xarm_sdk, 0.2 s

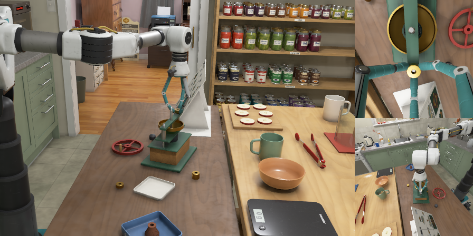R 689 10 179, 0 0 -100, -55 83 0, 22, tips 0 -17 198, 14 8 198, -15 9 199. Base. Camera 564 -1395 700, 8 93 -37, 100 -8 3
arm.set_servo_cartesian([688.6, 9.6, 179.3, 179.9, -0.1, -146.6])
arm.set_gripper_position(105)
arm.move_thumb(0.0, -17.3, 198.2)
arm.move_index(14.0, 8.5, 198.4)
arm.move_middle(-15.2, 9.4, 198.6)
base.move(0.0, 0.0, 0.0)

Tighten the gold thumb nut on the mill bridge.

arm.set_servo_cartesian([688.6, 7.9, 180.1, 179.9, -0.1, -183.6])
arm.set_gripper_position(33)
arm.move_thumb(0.0, -4.7, 194.4)
arm.move_index(-5.1, -2.5, 191.4)
arm.move_middle(2.5, -2.4, 191.8)
base.move(0.1, -0.1, 0.0)
